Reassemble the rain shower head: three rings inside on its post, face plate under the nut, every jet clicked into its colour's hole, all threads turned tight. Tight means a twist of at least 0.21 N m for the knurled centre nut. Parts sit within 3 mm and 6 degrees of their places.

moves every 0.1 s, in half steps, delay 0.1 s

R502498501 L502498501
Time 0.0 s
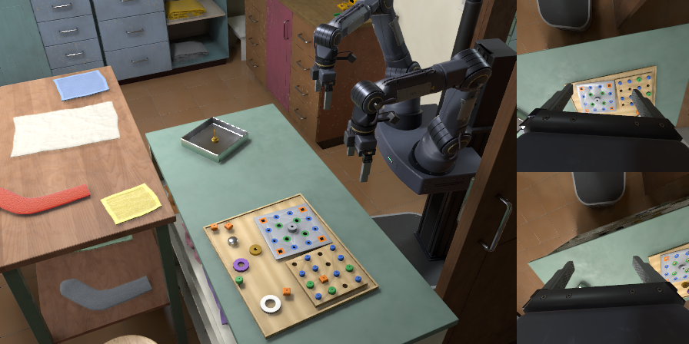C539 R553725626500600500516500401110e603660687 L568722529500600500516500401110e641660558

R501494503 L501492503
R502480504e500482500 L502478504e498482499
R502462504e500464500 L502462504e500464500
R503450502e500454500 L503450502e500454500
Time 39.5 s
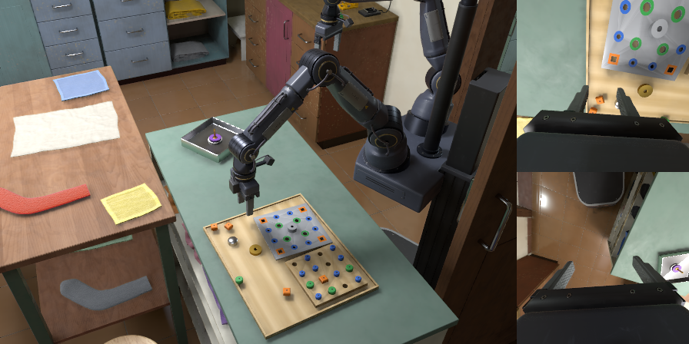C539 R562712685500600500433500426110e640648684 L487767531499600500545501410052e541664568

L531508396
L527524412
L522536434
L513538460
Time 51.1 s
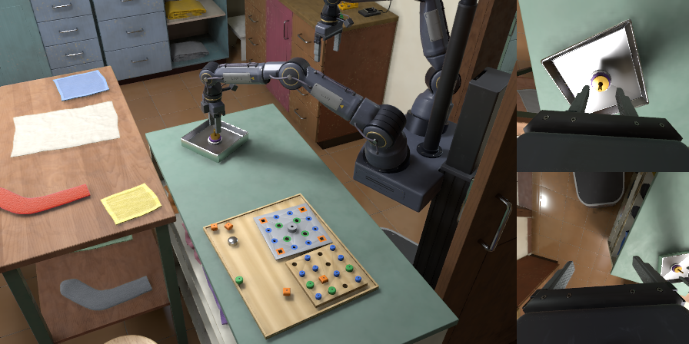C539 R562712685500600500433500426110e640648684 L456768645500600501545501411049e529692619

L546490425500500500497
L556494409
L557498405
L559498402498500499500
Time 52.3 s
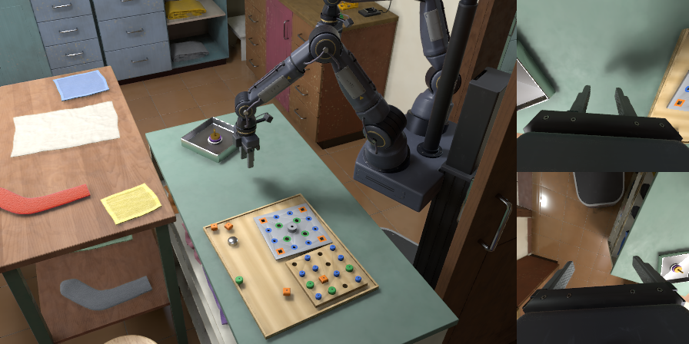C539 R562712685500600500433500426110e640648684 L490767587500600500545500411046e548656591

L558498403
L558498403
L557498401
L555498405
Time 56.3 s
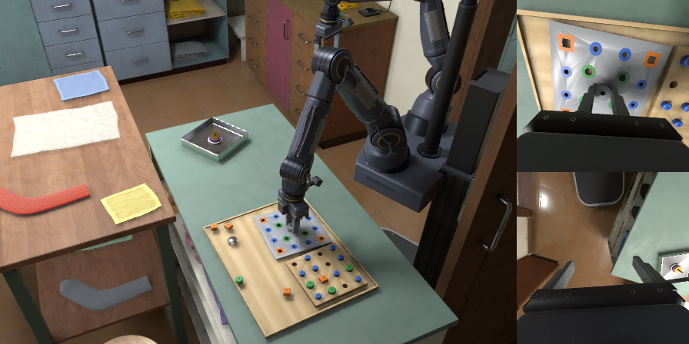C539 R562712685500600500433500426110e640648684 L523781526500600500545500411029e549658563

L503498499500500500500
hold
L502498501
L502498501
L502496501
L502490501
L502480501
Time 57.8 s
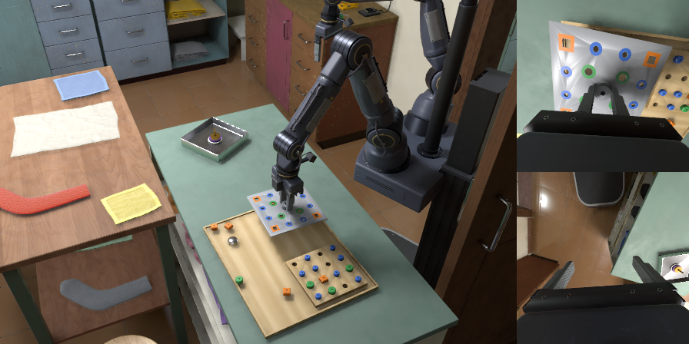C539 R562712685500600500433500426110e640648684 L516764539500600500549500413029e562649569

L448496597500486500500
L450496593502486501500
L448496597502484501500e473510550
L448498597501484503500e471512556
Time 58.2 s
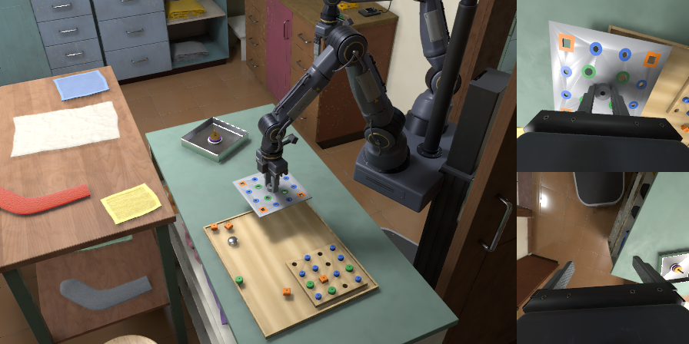C539 R562712685500600500433500426110e640648684 L505763558500600500558500418029e557650577

L448498597499484502500
L450496593500484500500
L448496597500482500500
L448496597500482500500
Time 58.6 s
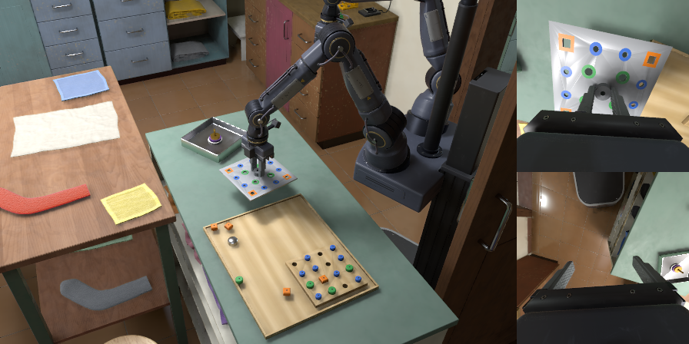C539 R562712685500600500433500426110e640648684 L493763578500600500567500426029e551654590

L448498597501484503500
L448498597501484503500
L448496597500484500500
L449496595500484500500
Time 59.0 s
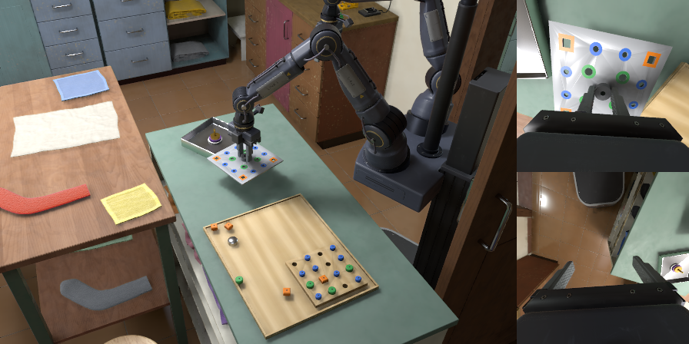C539 R562712685500600500433500426110e640648684 L482763598500600500576500435029e546661602

L449496595502486501500
L450496593501488503500
L449496595499488502500
L449498595500488500500
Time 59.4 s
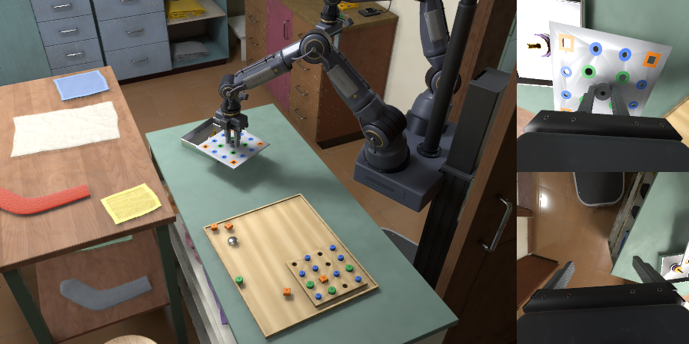C539 R562712685500600500433500426110e640648684 L472763616500600500582500442029e542668610

L448498597500492500500
L447498594501494503500
L453498583
L461498573
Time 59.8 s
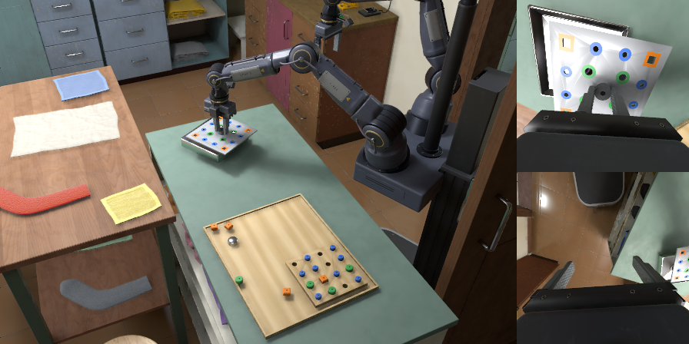C539 R562712685500600500433500426110e640648684 L460764638500600500586500448029e533686620

L471502554
L483504532
L494500513
hold
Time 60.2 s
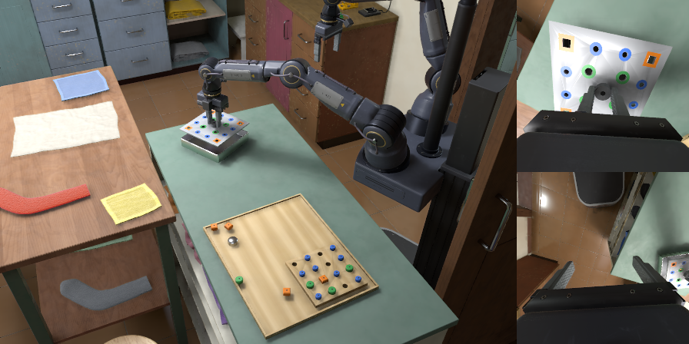C539 R562712685500600500433500426110e640648684 L454765648500600500586500448029e528698622

hold
hold
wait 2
L505496497
hold
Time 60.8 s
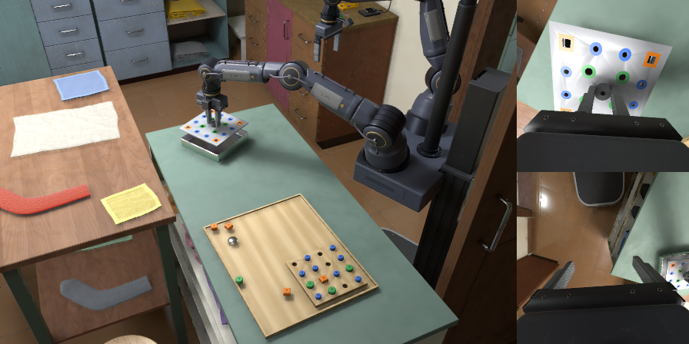C539 R562712685500600500433500426110e640648684 L454765648499600500586501448029e528698622

hold
hold
L504504499
L504512499
L504514499
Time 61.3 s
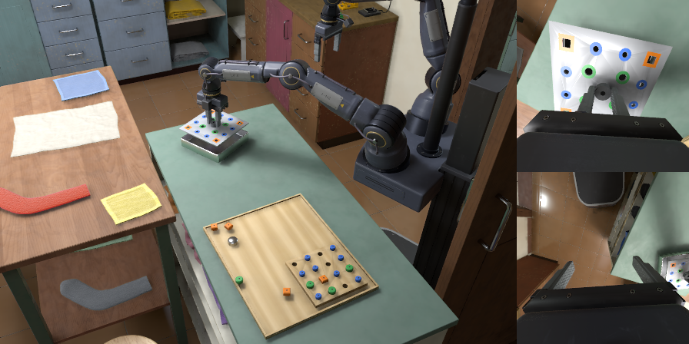C539 R562712685500600500433500426110e640648684 L454766648499600500586501448029e529698622

L504510499
L504506499
hold
hold
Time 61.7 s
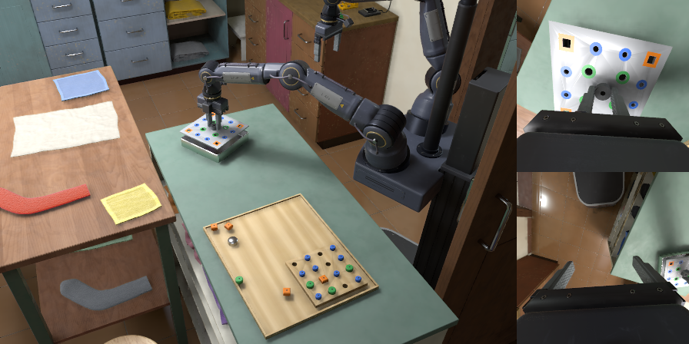C539 R562712685500600500433500426110e640648684 L454768648499600500586501448029e528698622

hold
L503504499
L503512499
L504522499
L504526499
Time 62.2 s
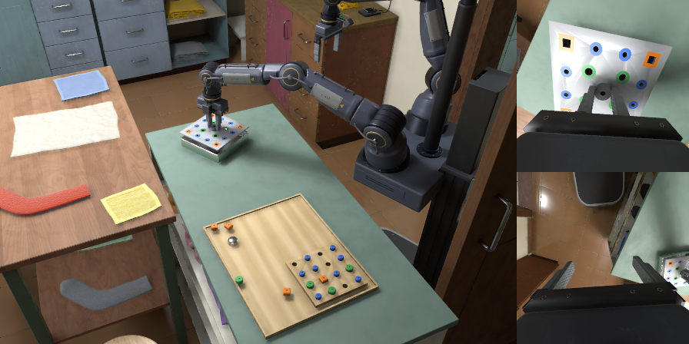C539 R562712685500600500433500426110e640648684 L454770648499600500585501448029e528699622

L504522499
L503512499
hold
L503500499
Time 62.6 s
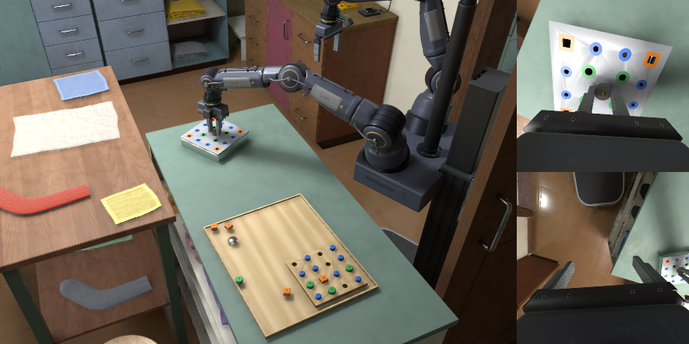C539 R562712685500600500433500426110e640648684 L454775648500600500586500448029e528701622

L504500499500502500500
hold
hold
L504500499500500500513
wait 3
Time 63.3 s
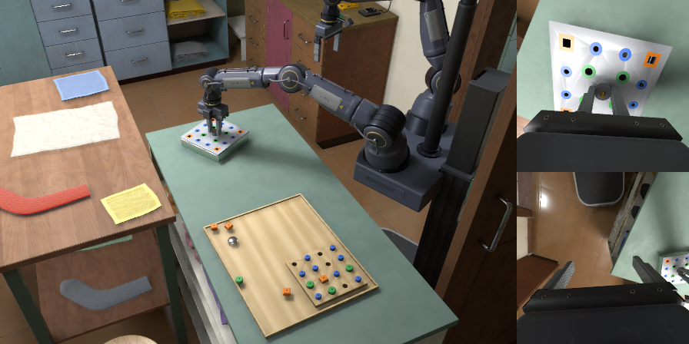C539 R562712685500600500433500426110e640648684 L454775648500600500585500448029e528701622

L502498501
hold
L503498499
hold
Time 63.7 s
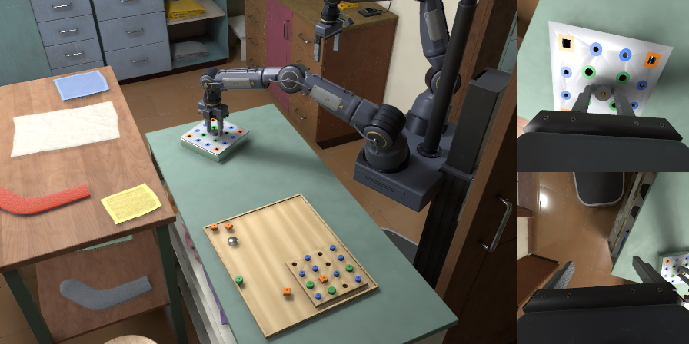C539 R562712685500600500433500426110e640648684 L454775648500600500585500448042e528701622

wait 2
L503492499
L503484499
L504470499
L505460497
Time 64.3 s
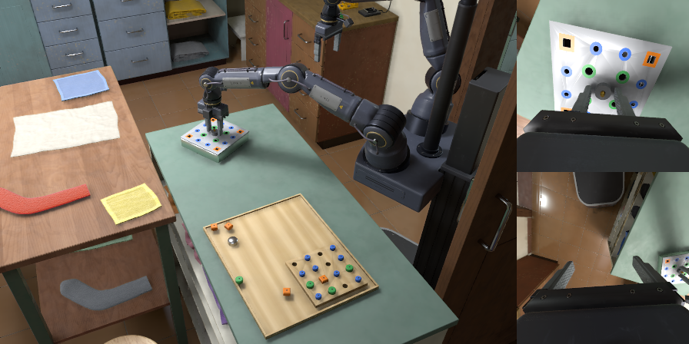C539 R562712685500600500433500426110e640648684 L454774648500600500585500448042e528701622

L505464485
L510476465
L514488439
L517492417e515444480
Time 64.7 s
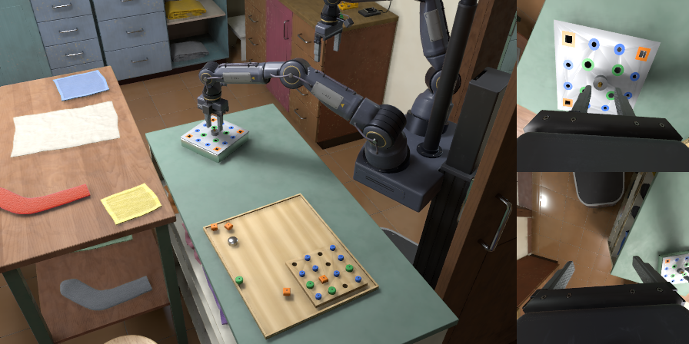C539 R562712685500600500433500426110e640648684 L455767643500600500585500448042e530692620

L519494401
L521496393500502500500
L523498389
L521498389
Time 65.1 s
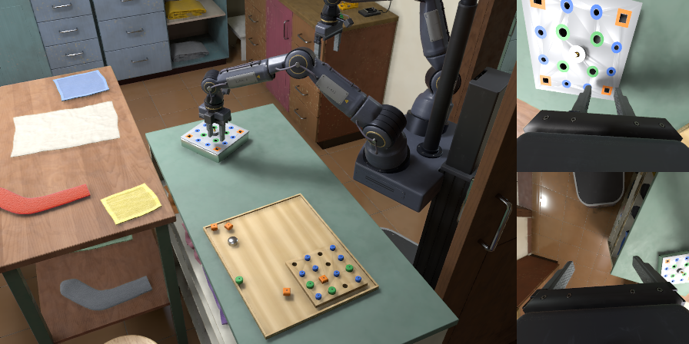C539 R562712685500600500433500426110e640648684 L459767622500600500585500447042e533680612

L519498393
L520498391
L521498393500502500500
L521496393
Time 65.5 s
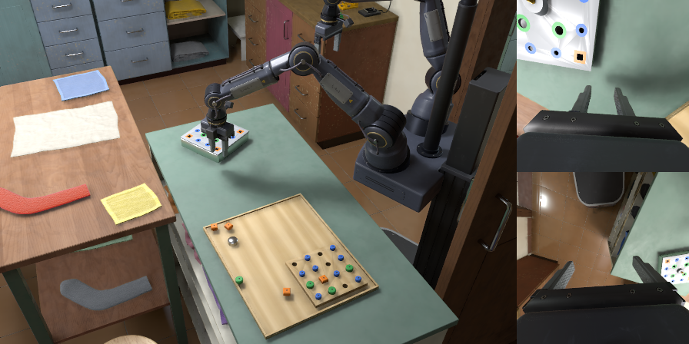C539 R562712685500600500433500426110e640648684 L463767599500600500585500447042e534673602

L521496393
L522498391
L522498391498502499500
L521498393
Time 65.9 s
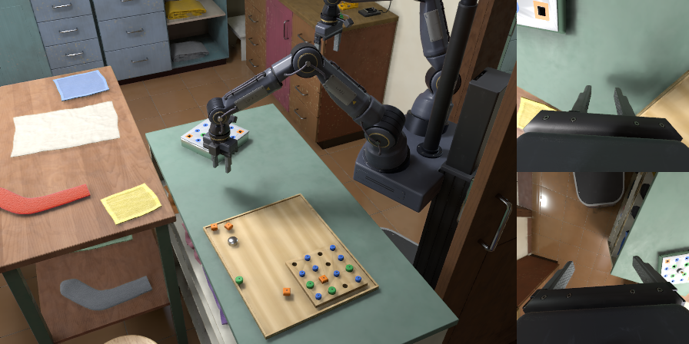C539 R562712685500600500433500426110e640648684 L466767577500600501584501446042e534670591

L522498391
L519498393
L520498391
L521496395500502500500e494510456
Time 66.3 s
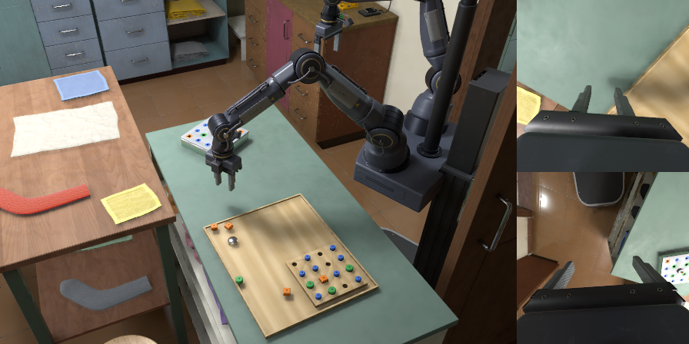C539 R562712685500600500433500426110e640648684 L470767554500600500584500445042e533670580

L521496393e492514455
L522498391e491518451
L522504391e491524446
L521510395e491530446
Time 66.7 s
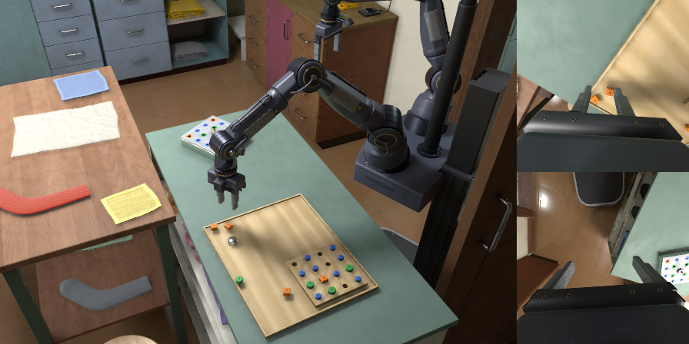C539 R562712685500600500433500426110e640648684 L474767532500600500583500445042e532674570

L518524409499500502500e487534451
L515534429
L508536463
L504528482
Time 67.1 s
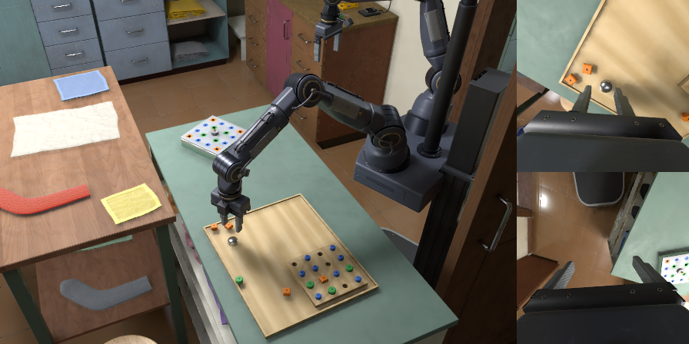C539 R562712685500600500433500426110e640648684 L477772516500600500583500445042e530679563

L503514497
hold
hold
hold
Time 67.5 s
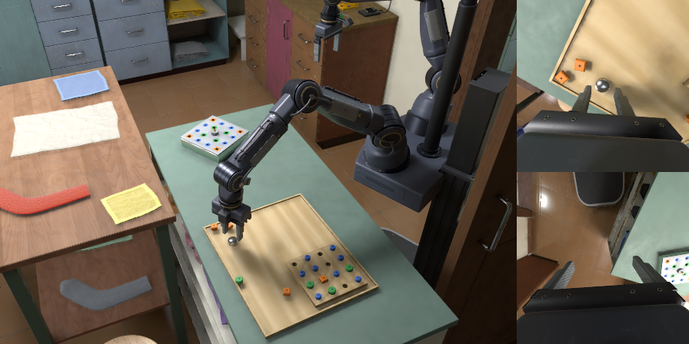C539 R562712685500600500433500426110e640648684 L477776513500600500583500445042e529681561

L502498501
hold
L502498501
L501498503
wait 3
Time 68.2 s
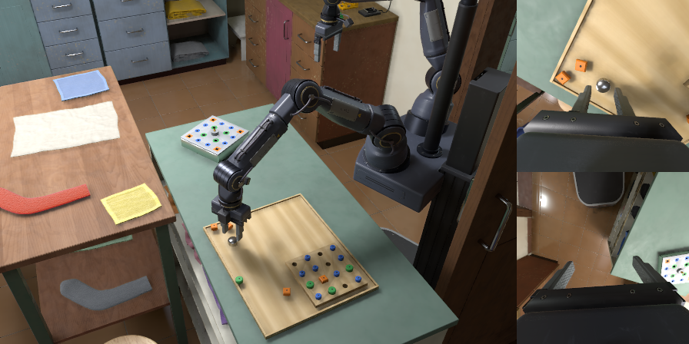C539 R562712685500600500433500426110e640648684 L477776514500600500583500445042e529682561

L503506499
L502516501
L502526501
L502530501
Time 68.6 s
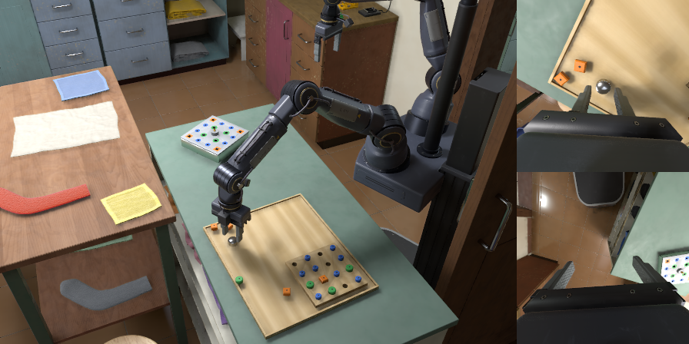C539 R562712685500600500433500426110e640648684 L477778514500600500583500445042e528683561

L502524501
L502516501
L502508501
hold
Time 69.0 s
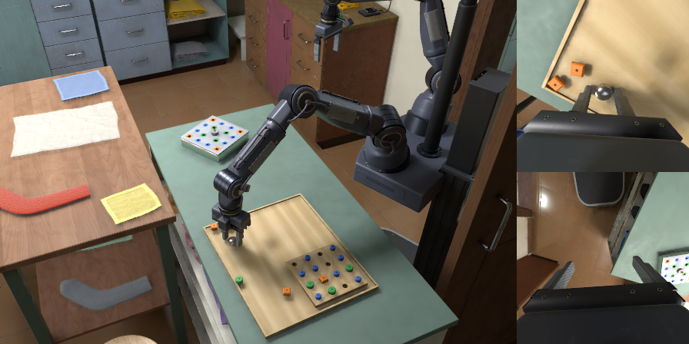C539 R562712685500600500433500426110e640648684 L477783514500600500583500445042e527685561

hold
L504498499500500500460
L504498499500500500460
L503498499500500500460
L502496501500500500460
hold
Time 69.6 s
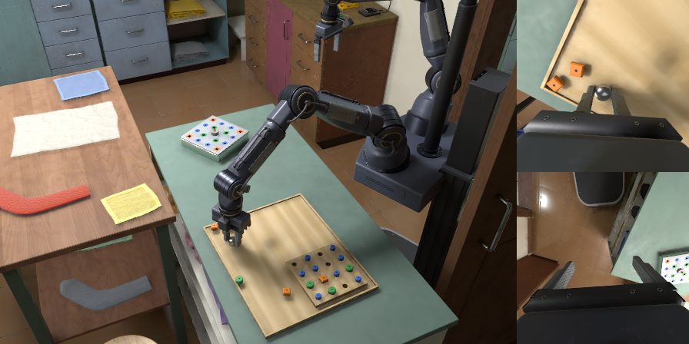C539 R562712685500600500433500426110e640648684 L477784514500600500583500445029e527686560

hold
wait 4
L503494499
L503488499
L503478499
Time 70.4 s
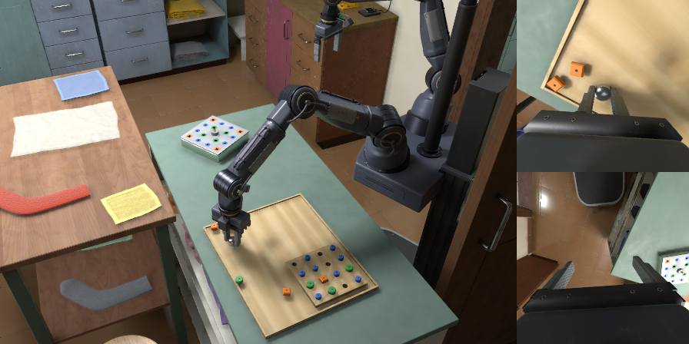C539 R562712685500600500433500426110e640648684 L477783514500600500583500445029e527685560

L503466503500498500500
L502446513500488500500
L497430528500478500500
L493432559502472501500
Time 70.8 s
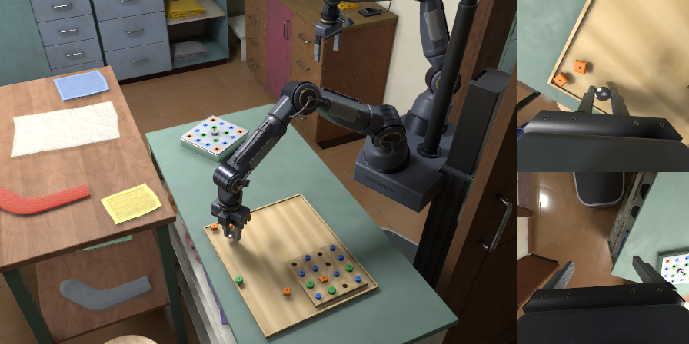C539 R562712685500600500433500426110e640648684 L477775515500600500586500449029e529680563

L488448587500468500500
L486472605500468500500
L483488613500468500500
L483496613500468500500
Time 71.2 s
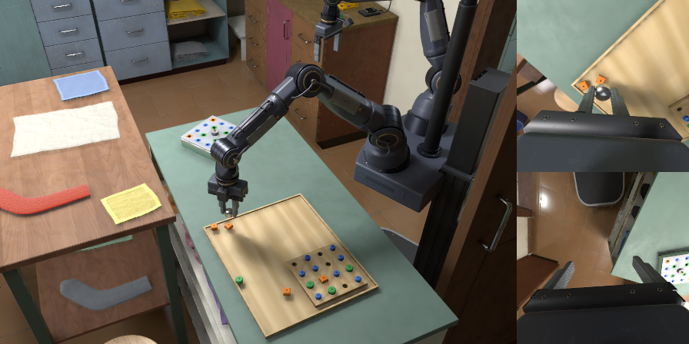C539 R562712685500600500433500426110e640648684 L474766534500600500595500470029e532672575

L483496613500466500500
L483498619502464501500e501498572
L484498615500466500500e502504570
L485498613500466500500e503506566
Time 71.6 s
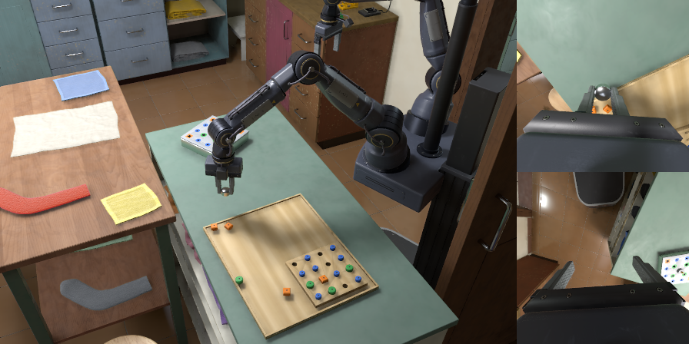C539 R562712685500600500433500426110e640648684 L470766555500600500600500491029e533671586

L482496616500464500500
L482496616502464501500
L484498615500464500500
L483498614500464500500
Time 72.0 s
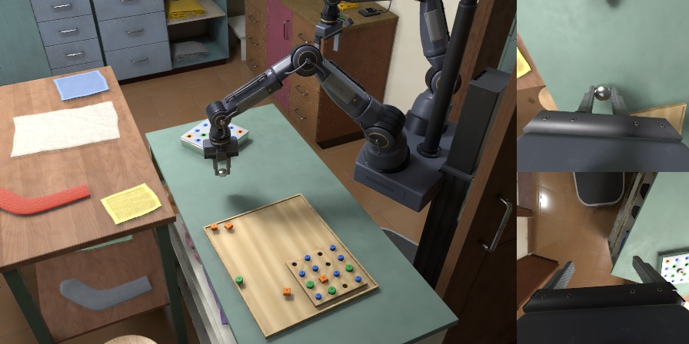C539 R562712685500600500433500426110e640648684 L465766581500600500598500519029e534673603

L484498617500464500500
L483498613500464500500
L485496613502466501500
L483496614502466501500
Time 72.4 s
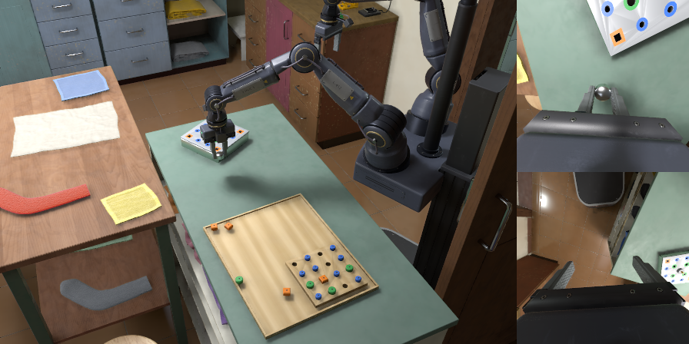C539 R562712685500600500433500426110e640648684 L461766606500600500590500544029e534679615

L483496613499466502500
L482498616500466500500
L483498614500466500500
L485502607502466501500
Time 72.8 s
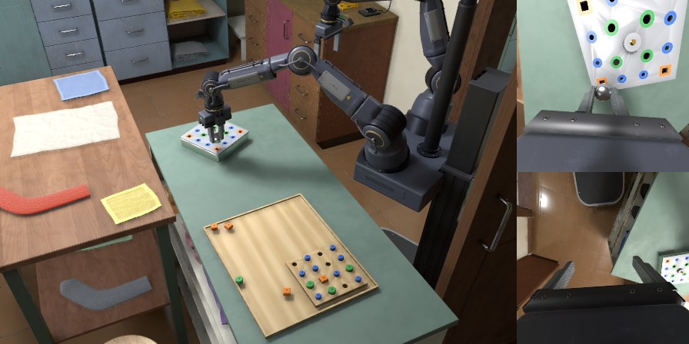C539 R562712685500600500433500426110e640648684 L458766627500600500579500562029e534686622

L488504593502468501500
L493504565502470501500
L496506537500472500500
L499502515500482500500
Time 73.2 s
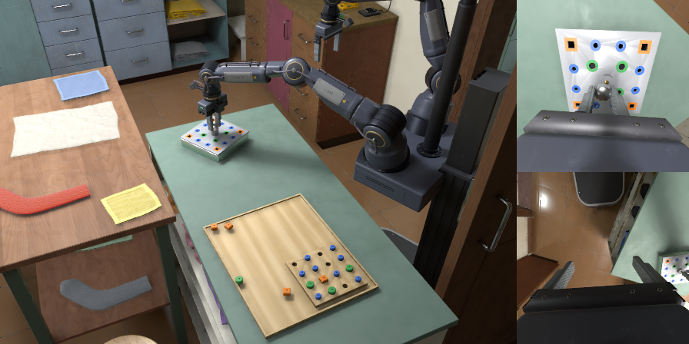C539 R562712685500600500433500426110e640648684 L455767647500600500560500580029e530701626

L503500505
hold
L503498499
L503498499499500502500
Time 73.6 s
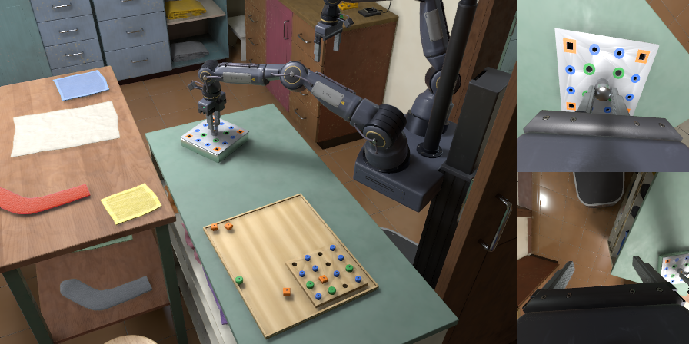C539 R562712685500600500433500426110e640648684 L454768648500600500556500583029e529702625

L503504499
L501508498
L501512496
L503510499
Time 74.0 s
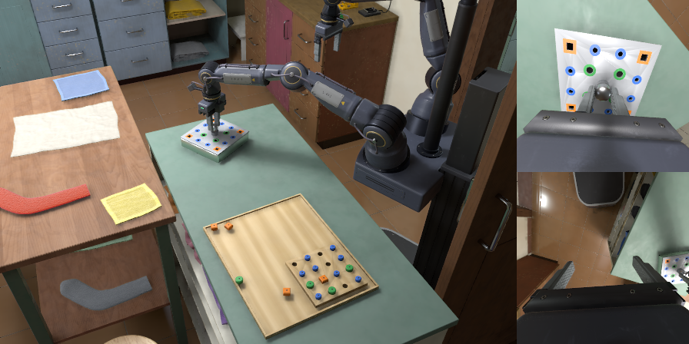C539 R562712685500600500433500426110e640648684 L454769648500600500556500583029e529703626

hold
hold
hold
L502500501500546500500
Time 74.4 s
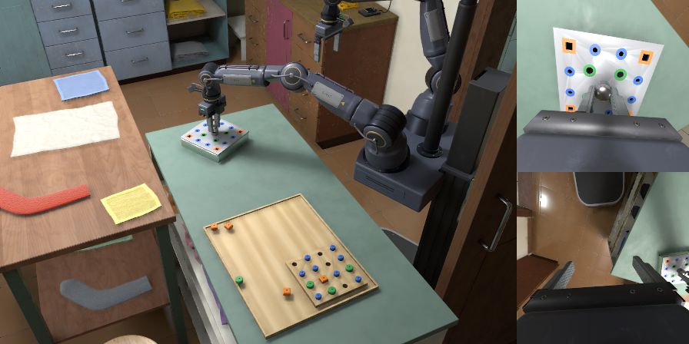C539 R562712685500600500433500426110e640648684 L454770648500600500556500583029e529703626

L502500501500592500500
L502500501500612500500
L502500501502614501500
L502500501502614501500e498504499
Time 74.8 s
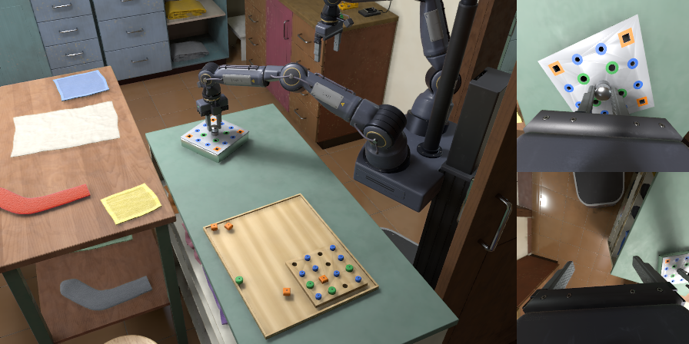C539 R562712685500600500433500426110e640648684 L454770648500600500593500536029e529703625

L502500501500618500500
L502500501500618500500
L502500501502614501500
L502500501502618501500
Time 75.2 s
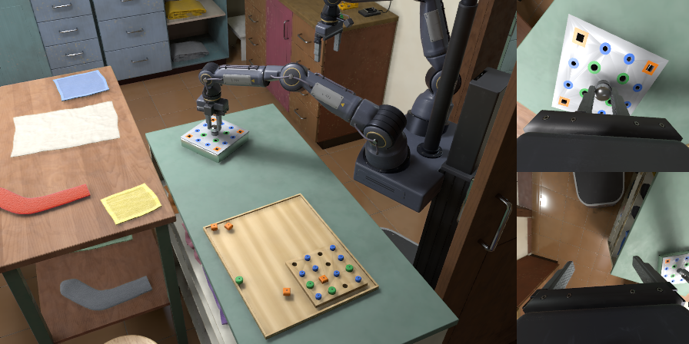C539 R562712685500600500433500426110e640648684 L454770648500600500590500456029e529702625

L504500501500618500500
L504500501500616500500
L504500501500616500500
L504500501500616500500
